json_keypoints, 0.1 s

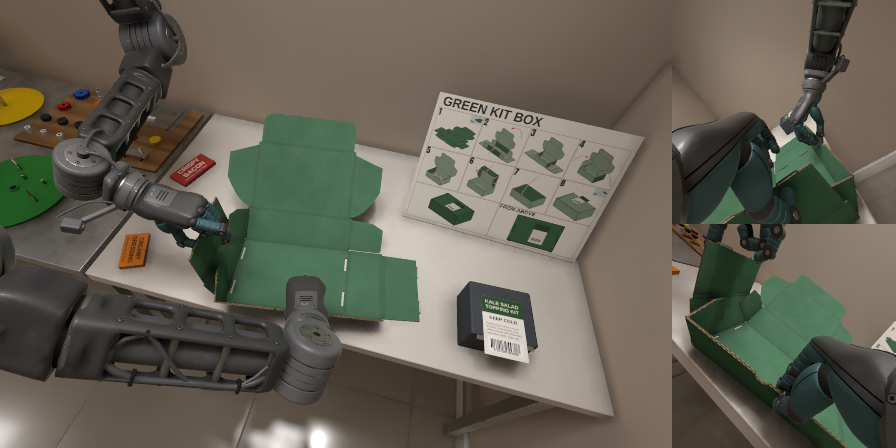R 528 -80 859, -5 18 -98, -27 94 19, 0, tips 16 37 124, 22 50 126, 5 49 122, -12 46 121. L 354 -44 945, 43 3 -90, -90 -8 -43, 31, tips 15 -15 107, 16 -79 107, 6 -44 74, -10 -40 66. Base. Camera 617 -319 1455, -10 60 -79, 97 24 7
{"right": {"points": [534.4, -101.9, 977.1, 531.1, -89.6, 857.4, 525.7, -70.7, 861.1], "thumb": [15.5, 36.8, 123.8], "index": [21.9, 50.1, 125.6], "middle": [4.9, 49.1, 122.4], "ring": [-12.2, 46.2, 120.8]}, "left": {"points": [303.1, -48.1, 1053.5, 331.3, -46.1, 934.1, 377.5, -42.2, 956.1], "thumb": [15.1, -15.0, 107.2], "index": [15.8, -78.8, 107.4], "middle": [6.2, -43.9, 74.4], "ring": [-10.1, -40.2, 65.7]}, "base": [0.0, 0.0, 0.000]}

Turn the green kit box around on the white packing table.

{"right": {"points": [533.1, -101.1, 975.1, 529.7, -89.7, 855.3, 524.2, -70.8, 858.9], "thumb": [16.6, 63.0, 112.7], "index": [18.1, 28.8, 114.6], "middle": [4.9, 47.7, 122.1], "ring": [-11.1, 43.1, 119.5]}, "left": {"points": [349.7, -40.0, 1056.4, 378.2, -38.1, 937.1, 424.2, -34.2, 959.1], "thumb": [15.5, -15.1, 107.1], "index": [15.7, -78.8, 107.3], "middle": [6.1, -43.2, 74.9], "ring": [-9.3, -40.2, 65.8]}, "base": [0.2, 0.0, 0.000]}
